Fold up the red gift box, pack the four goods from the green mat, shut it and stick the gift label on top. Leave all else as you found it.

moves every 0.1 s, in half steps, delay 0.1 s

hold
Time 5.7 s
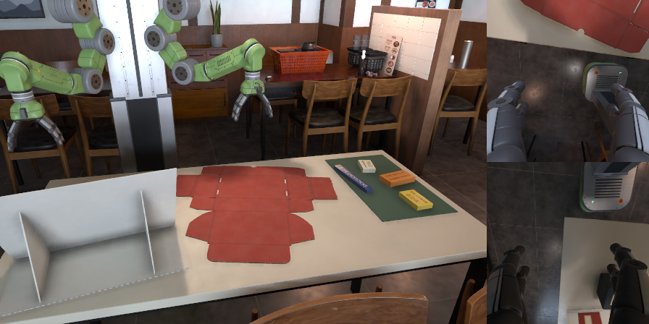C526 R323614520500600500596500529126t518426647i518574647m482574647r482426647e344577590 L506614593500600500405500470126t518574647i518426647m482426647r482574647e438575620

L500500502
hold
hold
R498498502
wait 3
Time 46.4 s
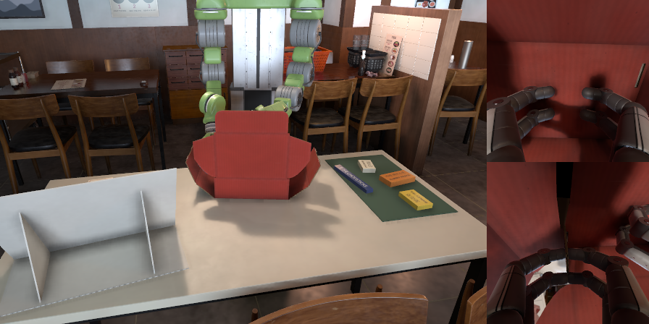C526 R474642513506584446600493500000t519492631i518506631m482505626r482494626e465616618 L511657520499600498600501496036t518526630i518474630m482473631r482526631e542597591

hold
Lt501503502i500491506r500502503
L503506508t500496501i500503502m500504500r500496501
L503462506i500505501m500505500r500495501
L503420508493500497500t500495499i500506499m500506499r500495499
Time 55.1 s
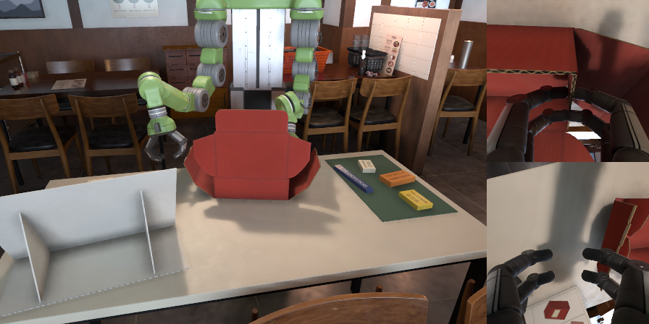C526 R433633523521596482598479499040t518472630i518528631m482528631r482472631e448601600 L535645517497587450600500495000t518508630i518494629m482494628r482505628e558610620

R510568498
R506526499
hold
R502502498500500500500
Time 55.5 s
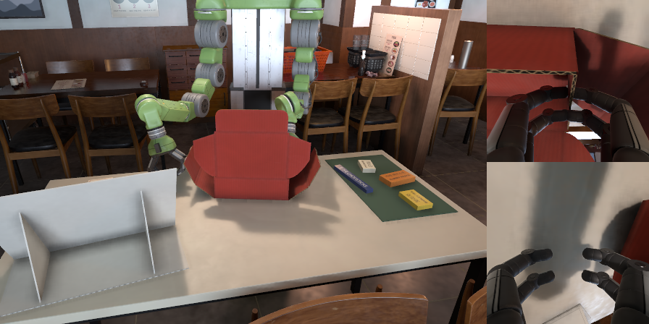C526 R434648523527595482596473500040t519472630i518528631m482528631r482472631e447606602 L535645517497587450600500495000t518508630i518494629m482494628r482505628e558610620

hold
hold
hold
R502500500
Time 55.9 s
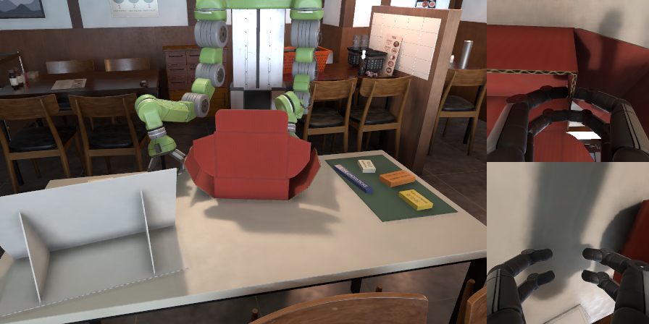C526 R434648522527595482596473500040t519472630i518528631m482528631r482472631e447606602 L535645517497587450600500495000t518508630i518494629m482494628r482505628e558610620

R524504498499500494500
R562512494499498484500
R588504493500496478500
R596480494499496480500
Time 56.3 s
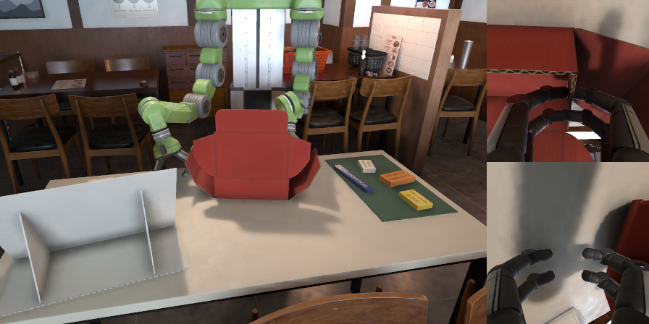C526 R443649522534592482594466501040t519472630i518528631m482528631r482472631e449607603 L535645517497587450600500495000t518508630i518494629m482494628r482505628e558610620

R594458494500498486500
R592448494
R588454493
R586468494
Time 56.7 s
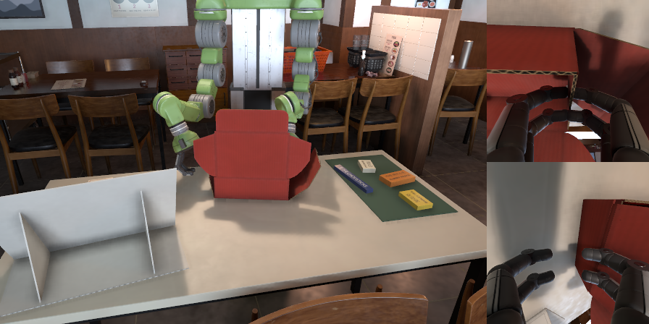C526 R462640521541589482591459502038t519472630i518526630m482528631r482472631e454608603 L535645517497586450600500495000t518508630i518494629m482494628r482505628e558610620

R575490497 Li500514492
R559516502i500504501
R543538505i500509505
R529552505i500512508
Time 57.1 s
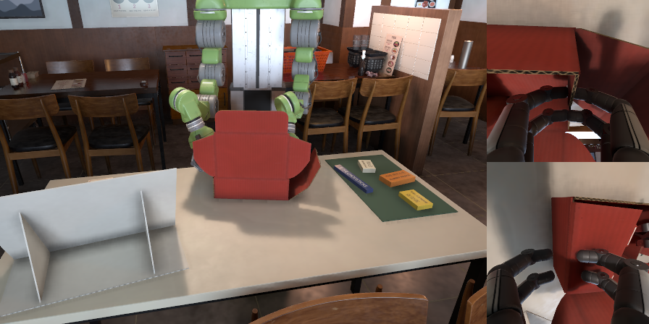C526 R475638520542589482591458503030t519472630i518519623m482527630r482472631e459608603 L535645517497586450600500495000t518508630i518494630m482494628r482505628e558610620

R517558503t500502500i500510509m500499500r500501500
R506550499499502504500i500506507m500499500
R498534498498502511500i500500501
R496528499499502518500t500504499i500492497m500495498r500506498
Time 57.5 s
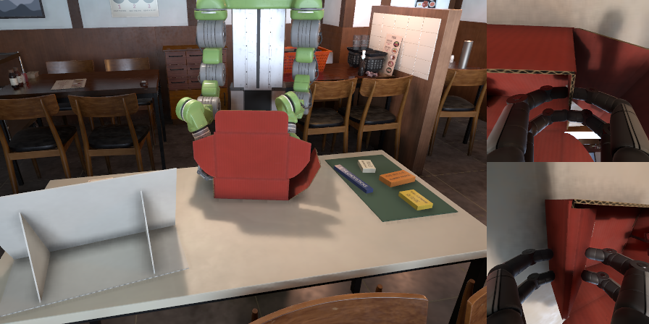C526 R479647521541590482591459502043t519473630i518532632m482527630r482473631e460611605 L535645517497586450600500495000t518508630i518494630m482494628r482505628e558610620

R494522499500504524500
R493518497501506528500t500503499i500492497m500494498
R493516497501506528500t500503499i500494498m500495499r500504498
R491514497502504526500t500503499i500494499m500495499r500504499
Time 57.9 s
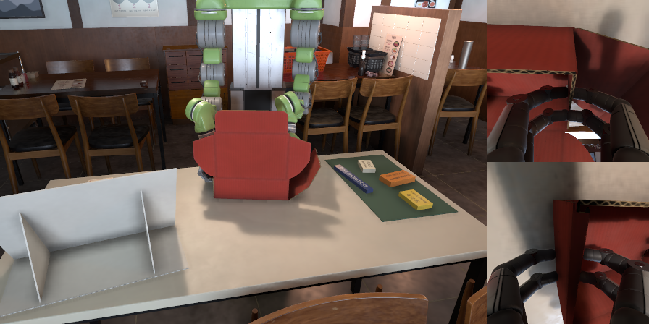C526 R477651521524595482597475499033t519477629i518526629m482523629r482478629e463611606 L535645517497586450600500495000t518508630i518494630m482494628r482505628e558610620

R492512499502504524500t500504500i500494499m500495499r500505499
R492508499502504524500t500504500i500493499m500494499r500506499
R494508499501504520500t500505499i500493498m500493498r500506498
R495506497500502514500t500505498i500492498m500492498r500506498
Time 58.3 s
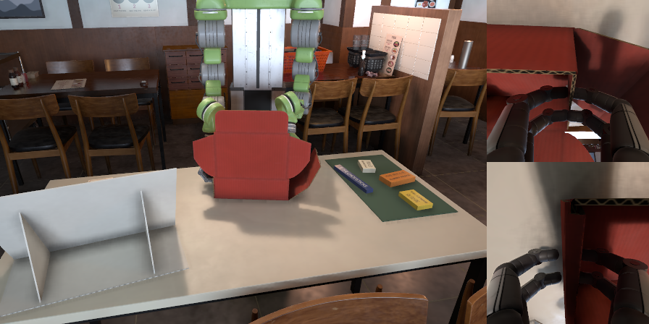C526 R475653521506598483600493496022t519482629i518520628m482518628r482484627e466611606 L535645517497586450600500495000t518508630i518494630m482494628r482505628e558610620

R494506499499502508500t500506498i500492498m500492498r500506498
R494504499499502506500t500506499i500493499m500492498r500506499
R496506499502500510500t500506499i500493498m500492498r500507499
R498508500502500514500t500506499i500492498m500491497r500507498
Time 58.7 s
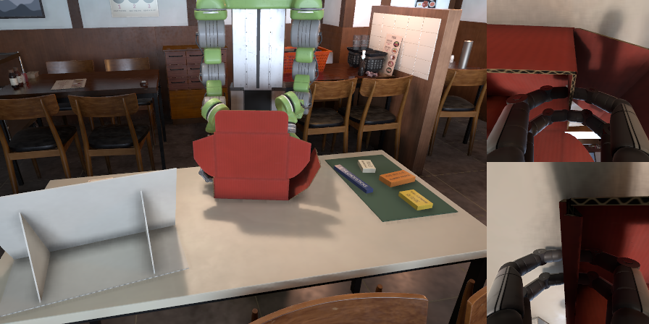C526 R474653521499598482600500495008t519489627i518513626m482512627r482490626e467611606 L535645517497586450600500495000t518508630i518494630m482494628r482505628e558610620

R498512500501500516500t500505498i500491497m500490496r500508497
R498516502501500518500t500505498m500489496r500510496
R498520502503500518500i500490496r500511495
R499522504503500518500t500506497i500489496m500488495r500512494
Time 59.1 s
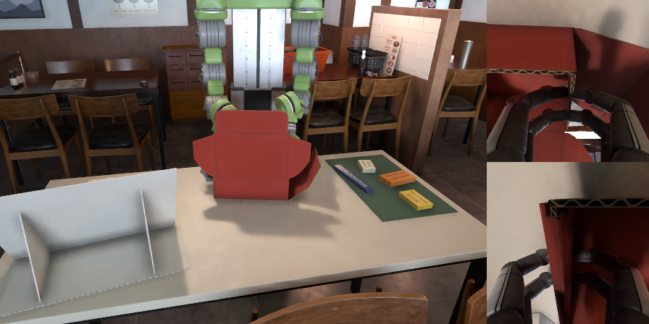C526 R474653521488598482599512494005t519490627i518512626m482511626r482489627e469610605 L535645517497586450600500495000t518508630i518494630m482494628r482505628e558610620

R497526505503500518500r500513493
R497530507505498517500t500507496i500488496m500488495r500514492
R497532507505498515500t500508496i500488496m500487495
hold
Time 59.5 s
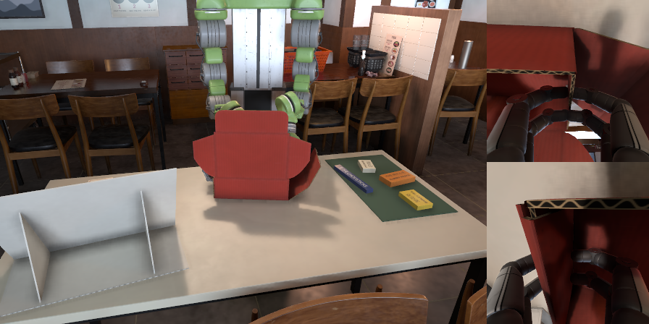C526 R474654521476596483597523494006t519490628i518512625m482510625r482488627e472609605 L535645517497586450600500495000t518508630i518494630m482494628r482505628e558610620

Rt500509495i500487495m500487494r500517491
hold
Rt499510494i500486495m500485494r500518490
R495526507t500505498i500492498m500492498r500510496
R497520505504498499500t500500501i500499500m500499500r500501500
R496516503t501499500i500501500m500501500r500500501
